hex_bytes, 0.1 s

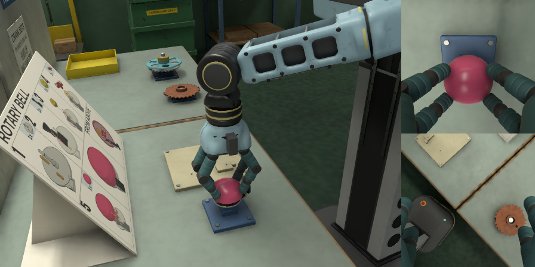R 29 143 1012, -21 90 -38, -88 0 48, 112, tips 19 -66 131, 19 66 131, -19 66 131, -19 -66 131. L 22 408 542, 0 100 0, 97 0 24, 35, tips 19 26 131, 19 -26 131, -19 -25 131, -19 25 131. Base. Camera 480, -3 48 87, 100 6 0

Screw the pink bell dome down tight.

8008008008008008000008008008008008008008008008008008008008008007F2800800800AA97FF80E8008007D88018007D780180080F801800800800
